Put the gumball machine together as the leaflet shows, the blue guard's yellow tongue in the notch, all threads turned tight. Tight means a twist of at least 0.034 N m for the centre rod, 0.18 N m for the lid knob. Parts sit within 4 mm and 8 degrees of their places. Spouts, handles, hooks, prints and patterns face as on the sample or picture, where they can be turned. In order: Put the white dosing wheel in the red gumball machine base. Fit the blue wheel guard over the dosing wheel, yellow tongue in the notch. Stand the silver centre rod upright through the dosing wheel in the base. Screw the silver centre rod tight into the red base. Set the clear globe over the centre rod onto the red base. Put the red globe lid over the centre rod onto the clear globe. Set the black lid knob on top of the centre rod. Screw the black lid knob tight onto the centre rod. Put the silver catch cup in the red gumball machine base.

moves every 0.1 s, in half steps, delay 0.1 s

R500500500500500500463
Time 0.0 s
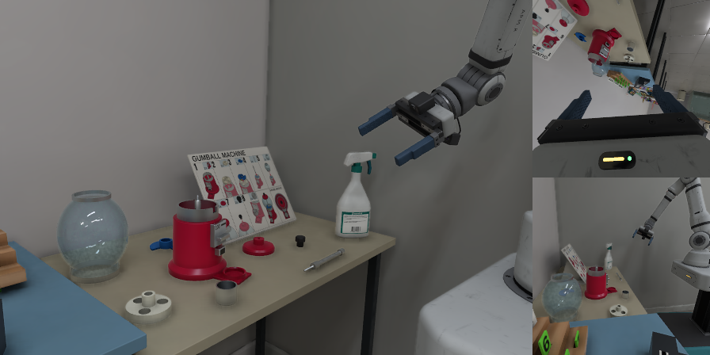C511 R553522447417553484539536415110e597418397

R488504495
R471512488502498498500
R449524477507490488500
R430534468513480477500
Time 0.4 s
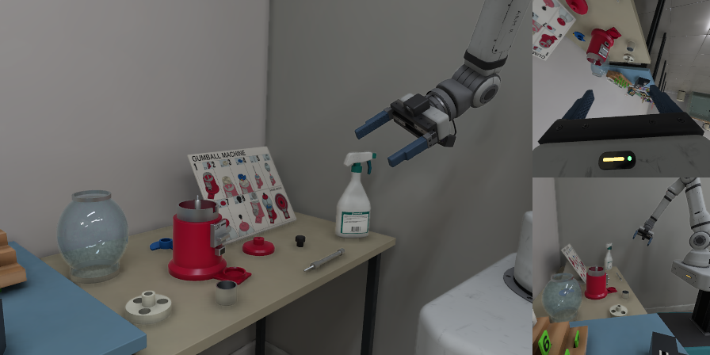C511 R549523445418554484540536416095e596418397

R418540462522470465500
R412546459530464460500
R412548461534460456500
R412548463536458456500
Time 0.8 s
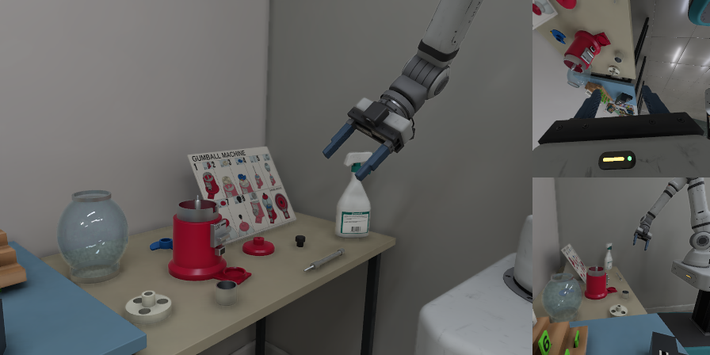C511 R533532438438575479566535433073e587417393

R412548465538458458500
R412550465538456462500
R406548465540456464500
R402548463542454468500
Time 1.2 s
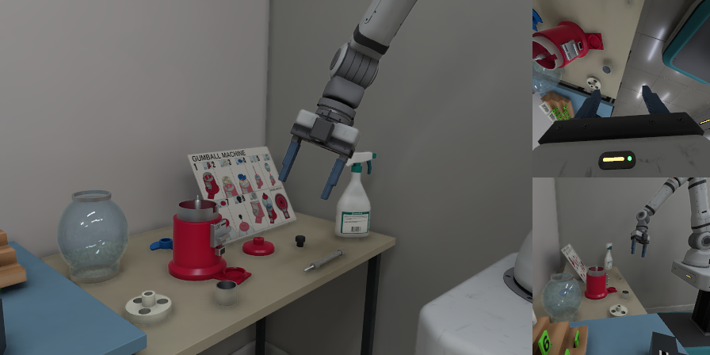C511 R515542431469594487591526466073e575418389

R394548460541452472500
R390550460541450476500
R384552460541450482500
R382552458539450488500
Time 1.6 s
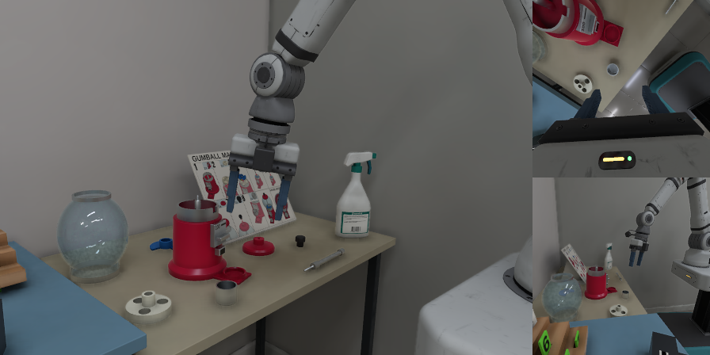C511 R494552424488599508599511505073e556423388

R382552460538450494500
R380554462536450498500
R388554464530456504500
R399552471524466505500
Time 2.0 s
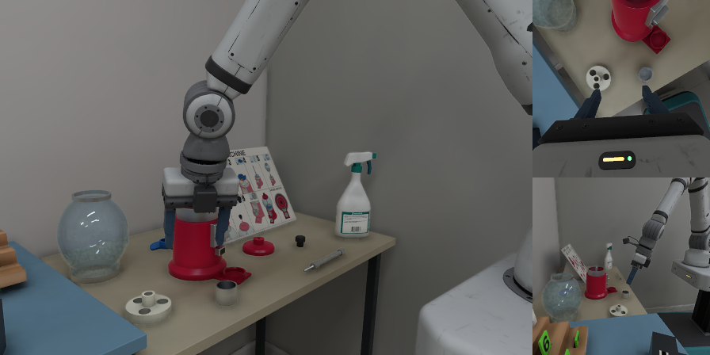C511 R469563415486595529592501540073e536433382

R427548482514480505500
R454542496508490502500
R482528503502498502500
R494512504
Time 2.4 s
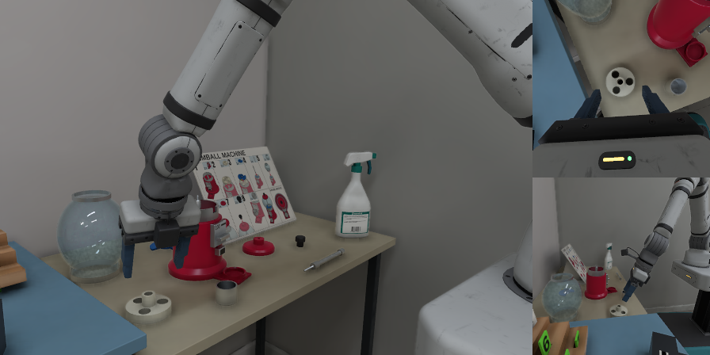C511 R456572412480591535585499552073e523443379

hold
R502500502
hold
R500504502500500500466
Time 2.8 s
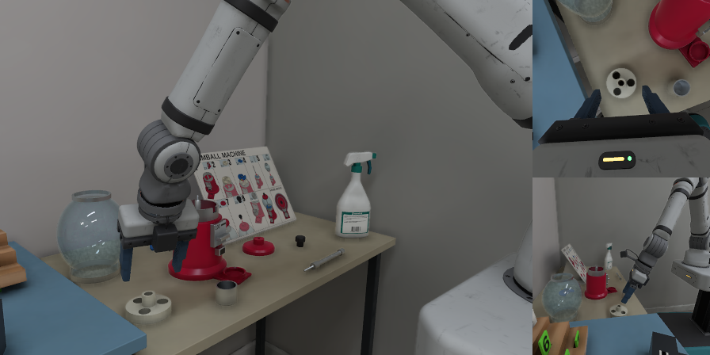C511 R455573412479591535586500552073e522445379

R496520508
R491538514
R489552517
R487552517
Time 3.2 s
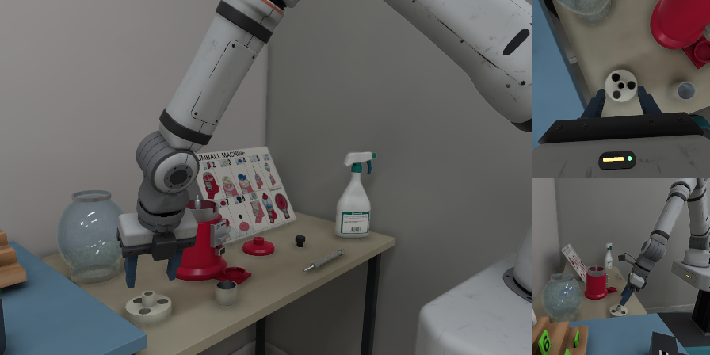C511 R454578414479591535586500552053e520447380

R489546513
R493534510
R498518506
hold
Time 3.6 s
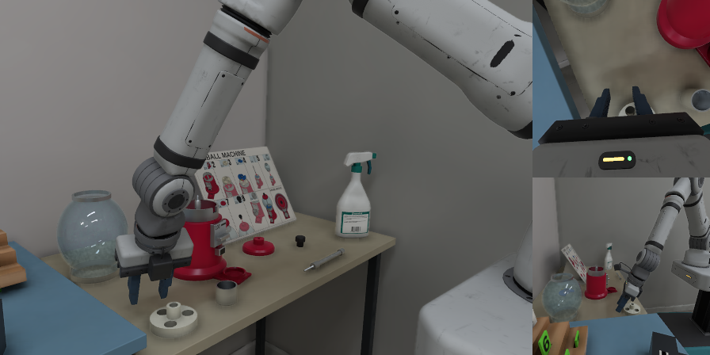C511 R452587416479591535586500552039e515455383

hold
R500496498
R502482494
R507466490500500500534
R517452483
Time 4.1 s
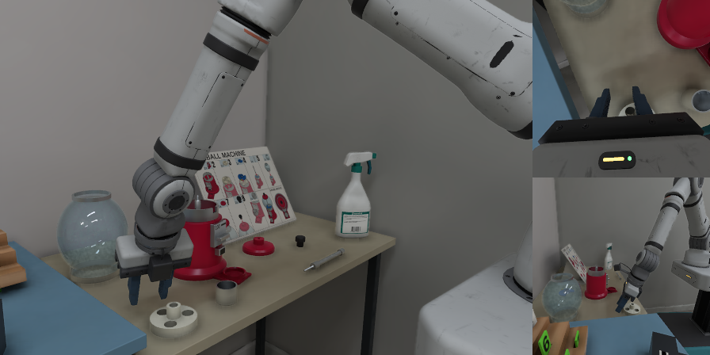C511 R453586416479591535586500552039e515454383

R527448475500500502500
R538456466
R544466462
R548474460498500498500
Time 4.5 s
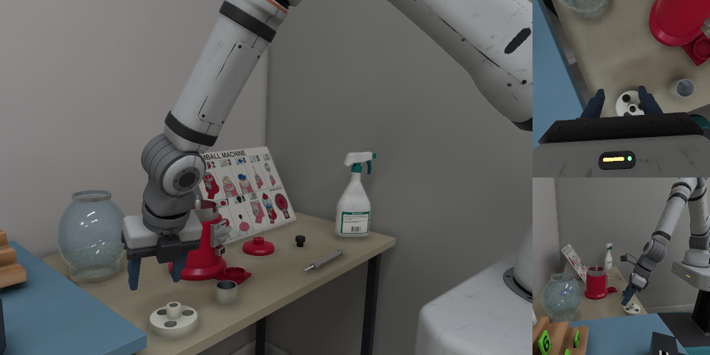C511 R457577411478591535586501552064e521446380

R550476463498500496500
R538488472
R521500485498500498500
hold
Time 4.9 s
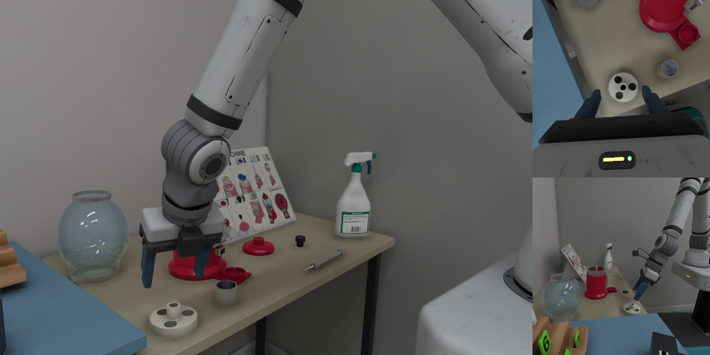C511 R467572404479592534585500552073e527439375

R502502500
hold
hold
R496520506500500500466
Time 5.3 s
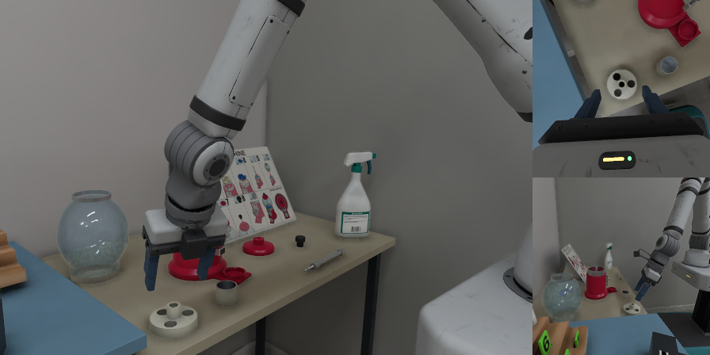C511 R467573404480592533586500552073e527439375

R493540510
R491556514
R491556514
R493548512
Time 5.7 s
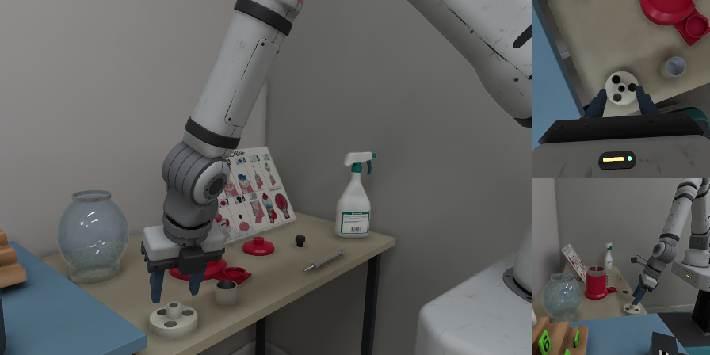C511 R466581406480592533586500552047e523444377

R493536510
R498518504
hold
hold
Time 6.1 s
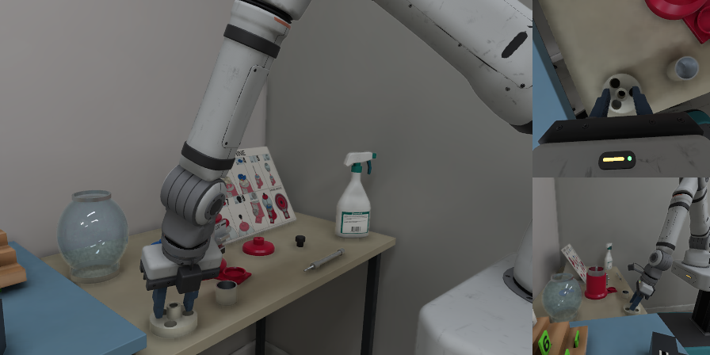C511 R465587407480592533586500552039e518449379

hold
hold
R500500500500500500476
hold
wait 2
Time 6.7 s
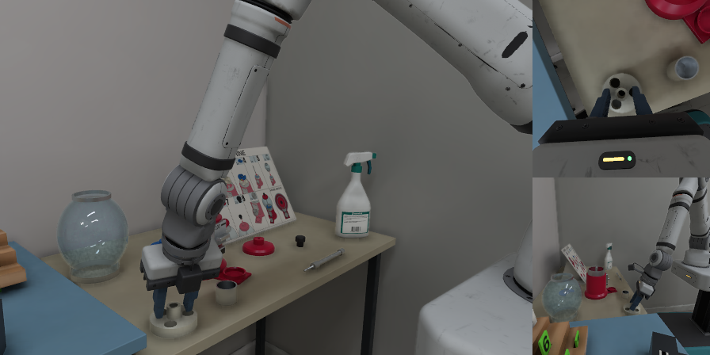C511 R465587407480592533586500552034e518449379

hold
hold
R500488500
R500470502500500500492
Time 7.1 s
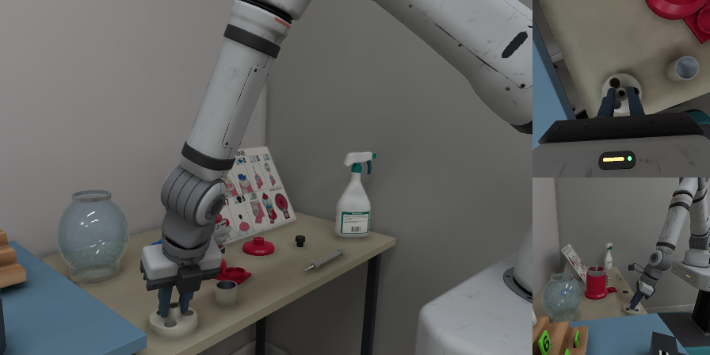C511 R465587407480592533586500552022e518449379

R499444514502500500500
R500422536
R499406560504498498500
R496396576506498498500
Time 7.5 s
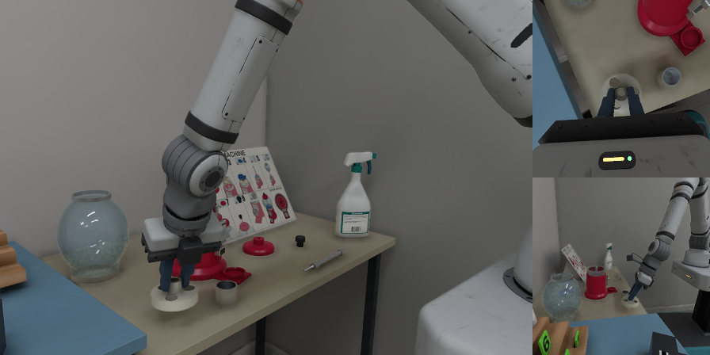C511 R465575412480592534586500552022e523443379

R496394582506498498500
R494394584504498500500
R495398588502496500500
R497404594502496500500
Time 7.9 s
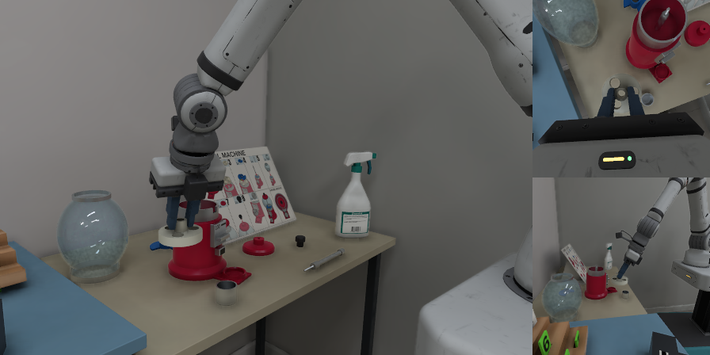C511 R464554428480591537585498553022e535434384

R501420604500496500500
R506440614496494500500
R508464617494494500500
R511486605496496500500
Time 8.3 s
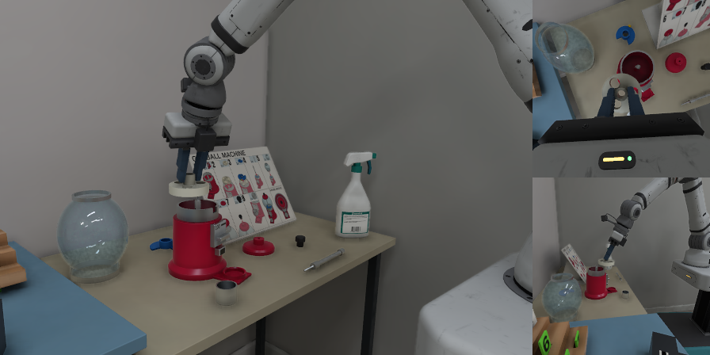C511 R465540450479592534583499556022e543431391

R508504579498498502500
R504518544
R501518520
hold
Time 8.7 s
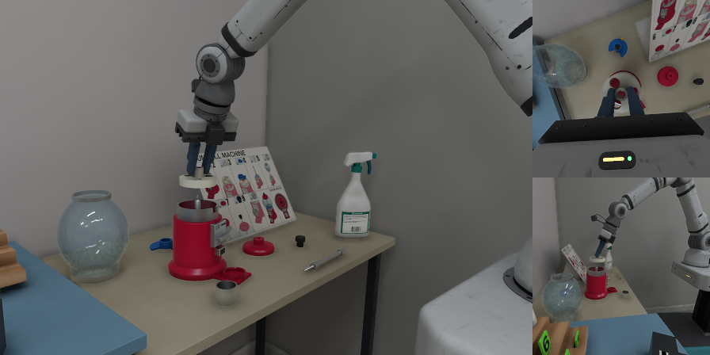C511 R466541463478592532582500557022e543435399

hold
hold
hold
hold
R500500500
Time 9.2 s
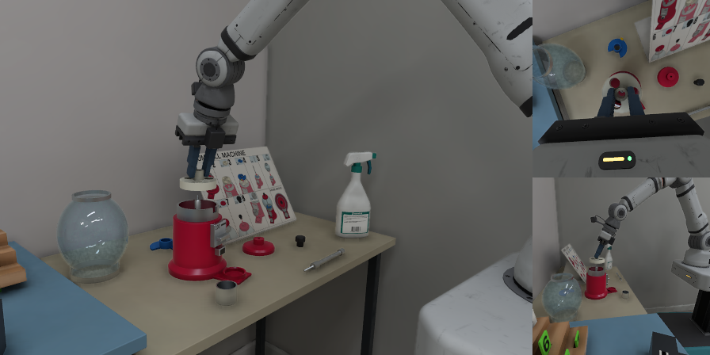C511 R466542464478592532582500557022e542435400

R500502500
R500506502
R500506502500498500500
R500508502
R500510500
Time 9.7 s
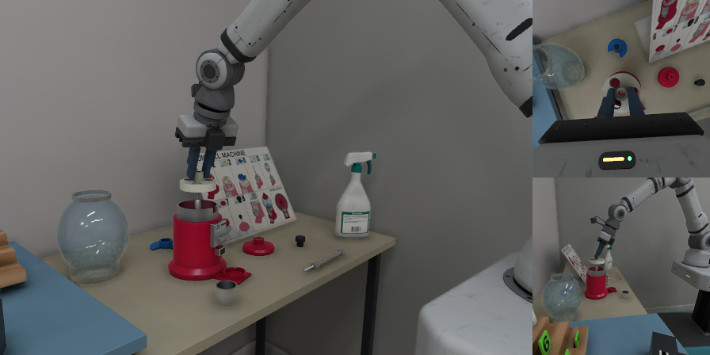C511 R466543464477592532582500557022e542436401

R500512500
R500512500
R500512500
R500512500
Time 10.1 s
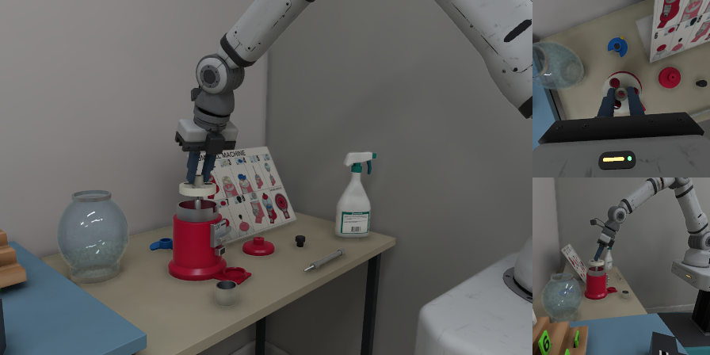C511 R465545464477592532582500558022e541437401

R500510500
R500510500
R500510500
R500512500
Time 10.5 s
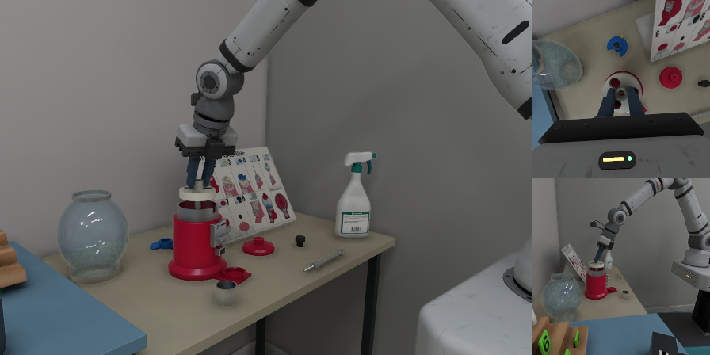C511 R465547464477592532582500558022e540438402

R500512500
R500512500
R500510500
R500510500
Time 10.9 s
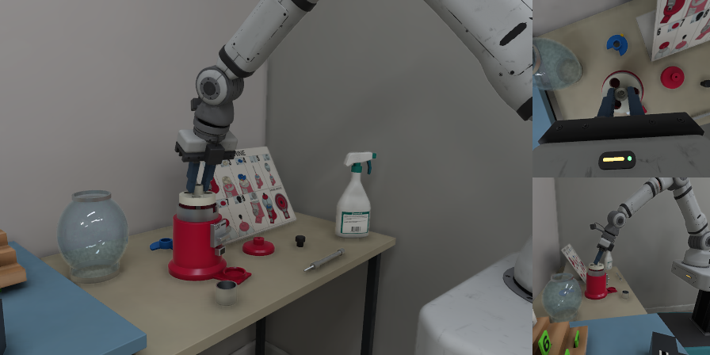C511 R465550464477592532582500558022e539439403

R500510500
R500512500
R502512498
R502510498
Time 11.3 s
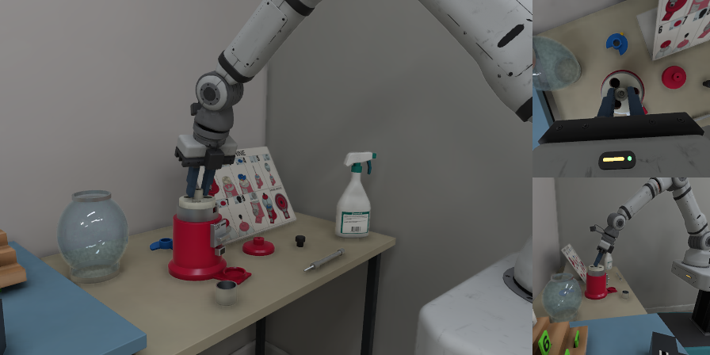C511 R465552464477592532582500558022e538440403

R500510500
R500510500
R500512500
R500512500
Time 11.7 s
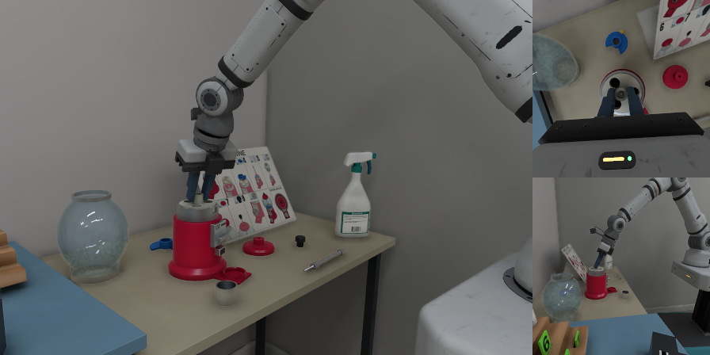C511 R465555464477592532582500558022e537441404

R500512500
R500510500
R500510500
hold
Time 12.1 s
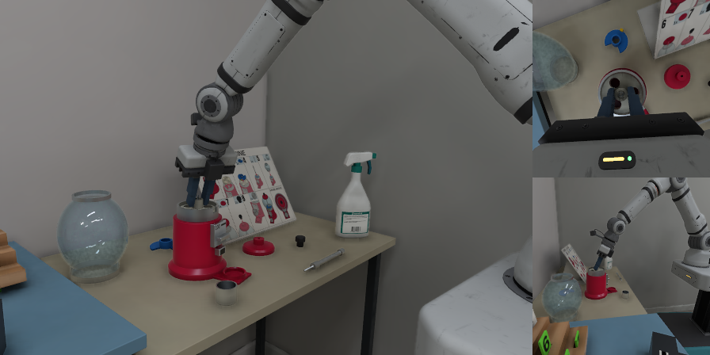C511 R465557464477592532582500558022e536442405

R500504500
hold
hold
R500502500500500500515
R500500500
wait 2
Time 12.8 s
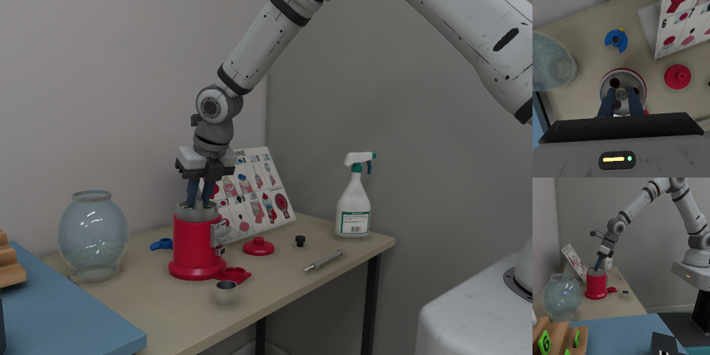C511 R465558464477592532582500558023e536442405

hold
hold
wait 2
R500478500
R500458500500500500540
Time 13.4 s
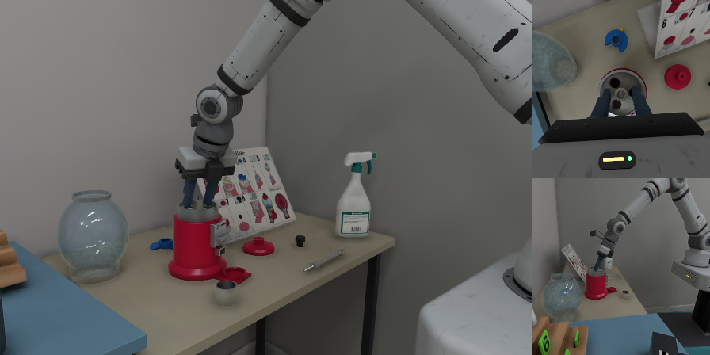C511 R465558464477592532582500558037e536442405

R500448502500500500540
R498456506500498498540
R485476525498490498539
R474496547498480498500
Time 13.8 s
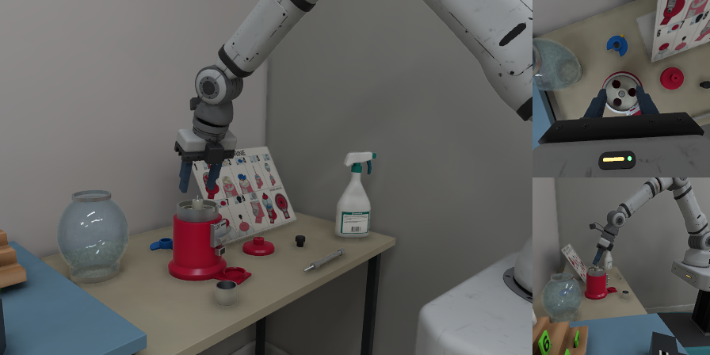C511 R465549465477592532581500559056e539439403

R463516564496470496500
R456524572496460496500
R452534574498452498500
R452544572498448502500
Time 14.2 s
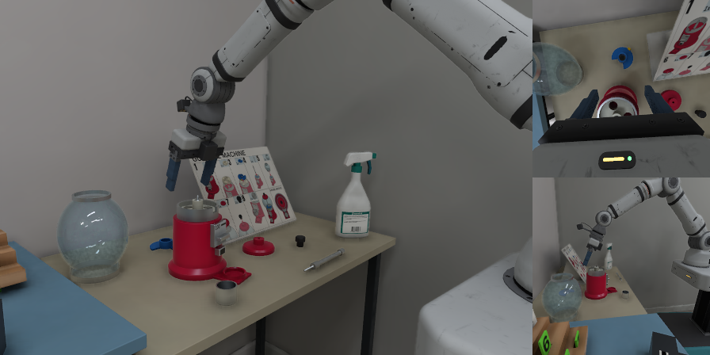C511 R457552478474594524566500575082e535447411

R457560562500444504500
R463572552502444506500
R468578540506448506500
R470576531506454508500
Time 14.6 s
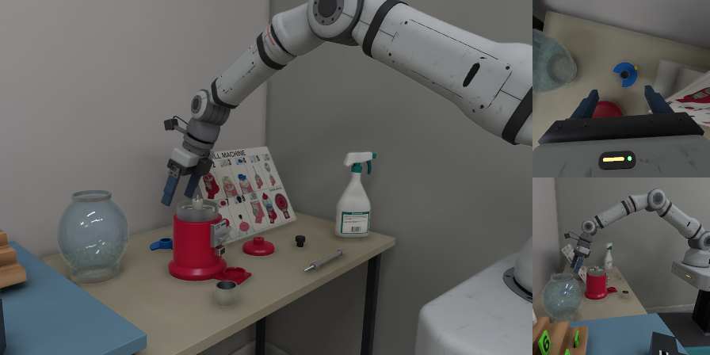C511 R449564490465593511533501594082e530465424

R479562519504470506500
R487544511502484504500
R492522502
hold
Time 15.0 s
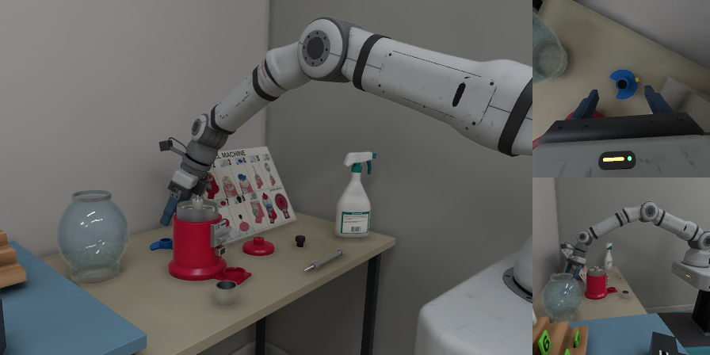C511 R445576494460591506515500599082e527480431

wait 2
R500498500
hold
R500502500500500500466
R496520502
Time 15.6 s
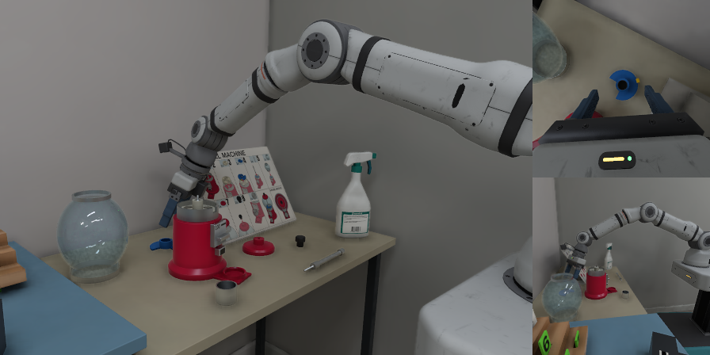C511 R445576494460591506515500599082e527481431

R490540503
R484554503
R484556503
R488548503
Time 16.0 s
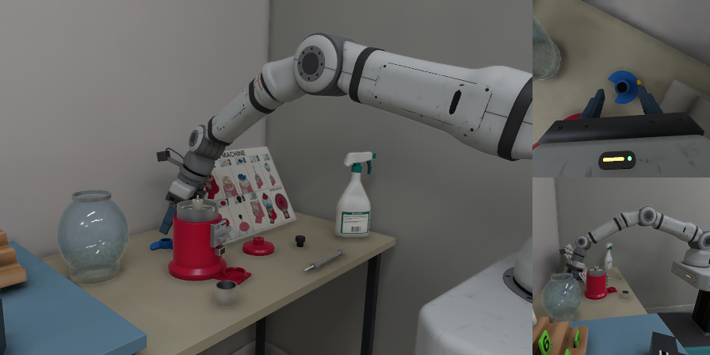C511 R443583494460591506515500599055e525487432

R492536502
R496518502
R498506500
R500500500
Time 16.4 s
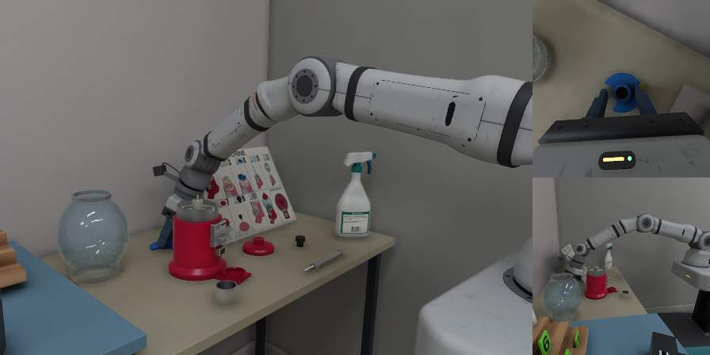C511 R441591494460591506515500599048e524495433

hold
hold
hold
R500500500500500500476
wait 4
